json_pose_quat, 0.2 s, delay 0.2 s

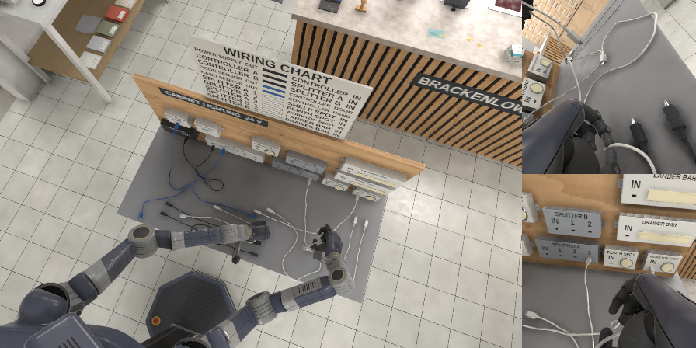R 556 -465 168, 12 52 -85, 98 -22 0, 10, tips 18 29 106, 18 64 108, 7 43 74, -10 40 66, -21 39 60. L 520 -249 12, 23 7 -97, -30 95 0, 0, tips 18 -37 107, 20 -51 108, 6 -45 63, -10 -43 56, -22 -42 51. Base. Camera 341 -312 1402, 30 10 -95, 33 -95 0
{"right": {"position": [0.556, -0.465, 0.168], "rotation": [0.172, -0.749, -0.602, -0.216], "gripper": 0.010, "thumb": [0.018, 0.029, 0.106], "index": [0.018, 0.064, 0.108], "middle": [0.007, 0.043, 0.074], "ring": [-0.010, 0.040, 0.066], "little": [-0.021, 0.039, 0.060]}, "left": {"position": [0.520, -0.249, 0.012], "rotation": [0.121, -0.151, 0.981, 0.018], "gripper": 0.000, "thumb": [0.018, -0.037, 0.107], "index": [0.020, -0.051, 0.108], "middle": [0.006, -0.045, 0.063], "ring": [-0.010, -0.043, 0.056], "little": [-0.022, -0.042, 0.051]}, "base": [0.000, 0.000, 0.000]}

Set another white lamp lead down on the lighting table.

{"right": {"middle": [0.007, 0.044, 0.074]}, "left": {"position": [0.520, -0.250, 0.017], "gripper": 0.020, "thumb": [0.016, -0.020, 0.107], "index": [0.016, -0.075, 0.108], "middle": [0.006, -0.045, 0.071], "ring": [-0.010, -0.041, 0.065], "little": [-0.021, -0.039, 0.057]}}
